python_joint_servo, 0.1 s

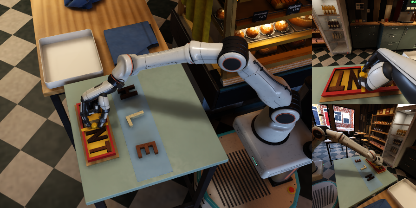R joints 30 41 75 47 46 -49, 812 -220 913, 23 53 -82, 93 -36 3, 12, tips 22 44 176, 22 91 178, 10 64 89, -14 61 80, -31 60 73. Torso joints 430. Base. Camera 783 479 1995, -19 -54 -82, -95 31 2
arm.servo_j([0.523, 0.721, 1.312, 0.826, 0.806, -0.856])
arm.gripper.move(0.012)
arm.move_thumb(0.022, 0.044, 0.176)
arm.move_index(0.022, 0.091, 0.178)
arm.move_middle(0.010, 0.064, 0.089)
arm.move_ring(-0.014, 0.061, 0.080)
arm.move_little(-0.031, 0.060, 0.073)
torso.move(0.430)
base.move(0.000, 0.000, 0.000)

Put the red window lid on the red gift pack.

arm.gripper.move(0.017)
arm.move_thumb(0.022, 0.040, 0.176)
arm.move_index(0.022, 0.094, 0.178)
arm.move_middle(0.010, 0.064, 0.091)
arm.move_ring(-0.015, 0.060, 0.080)
arm.move_little(-0.030, 0.059, 0.073)
